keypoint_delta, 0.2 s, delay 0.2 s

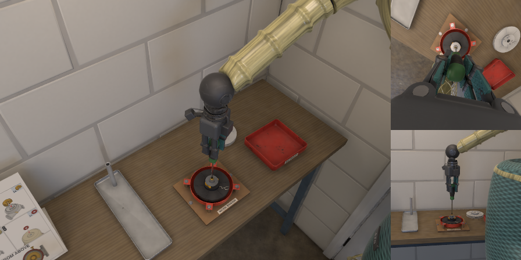R 53 793 620, 0 100 1, 53 -1 85, 27. Base. Camera 1042, 0 76 65, 100 0 0

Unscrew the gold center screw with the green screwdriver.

R500502502538500503462501494 B500500500
